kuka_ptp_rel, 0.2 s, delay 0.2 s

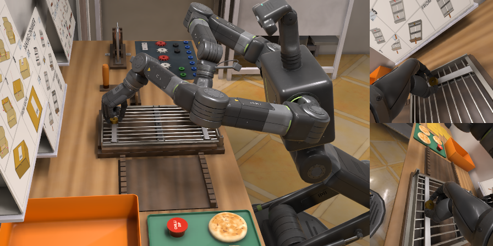R joints 124 36 -91 131 89 -56 33, 370 2 883, 0 -1 -100, 40 92 -1, 13, tips 15 27 124, 15 65 125, 6 43 74, -10 40 66, -22 39 59. L joints 119 9 -98 71 70 -79 74, 669 5 884, 0 1 -100, -99 -17 0, 11, tips 16 -28 125, 15 -66 126, 6 -43 72, -10 -40 64, -21 -39 58. Torso joints 131. Base. Camera 639 1453 1803, -12 -83 -54, -99 11 5

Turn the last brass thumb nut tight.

R: PTP_REL {A1 3.07, A2 -6.96, A3 -0.34, A4 0.45, A5 -1.62, A6 -11.51, A7 24.44}
R: GRIP(0.0)
R: SET_middle({middle_x 0.1, middle_y 0.2, middle_z -2.5})
R: SET_ring({ring_x 0.0, ring_y 0.0, ring_z -2.1})
L: PTP_REL {A1 -3.62, A2 2.94, A3 5.21, A4 -2.23, A5 8.33, A6 5.50, A7 -26.27}
L: GRIP(0.0)
L: SET_middle({middle_x 0.0, middle_y 0.0, middle_z -1.0})
L: SET_ring({ring_x 0.0, ring_y 0.1, ring_z -1.0})
